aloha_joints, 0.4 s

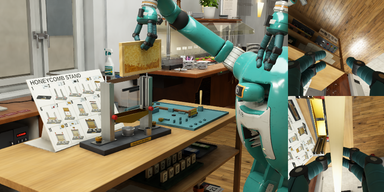R joints 132 59 -83 70 -66 97 110, 542 -169 395, 25 13 -96, -39 92 2, 8, tips 0 -12 145, 12 13 146, -12 13 147. L joints 113 97 -56 109 -63 106 110, 377 324 365, 26 -10 -96, 44 90 3, 38, tips 0 28 146, 12 -27 146, -12 -27 147. Torso joints 469. Base. Camera 1136 1139 480, -41 -89 -19, -91 42 0
[1.965, 1.697, -0.970, 1.899, -1.094, 1.842, 1.918, 0.30, 0.000, 0.028, 0.146, 0.012, -0.027, 0.146, -0.012, -0.027, 0.147, 2.304, 1.036, -1.454, 1.223, -1.150, 1.686, 1.917, 0.07, 0.000, -0.012, 0.145, 0.012, 0.013, 0.146, -0.012, 0.013, 0.147, 0.469, 0.000, 0.000, 0.000]

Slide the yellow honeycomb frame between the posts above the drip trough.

[1.964, 1.698, -0.970, 1.899, -1.094, 1.841, 1.918, 0.30, 0.000, 0.028, 0.146, 0.012, -0.027, 0.146, -0.012, -0.027, 0.147, 2.286, 1.059, -1.455, 1.170, -1.164, 1.703, 1.839, 0.00, 0.000, 0.008, 0.135, 0.012, -0.001, 0.139, -0.012, -0.003, 0.140, 0.469, 0.000, 0.000, 0.000]
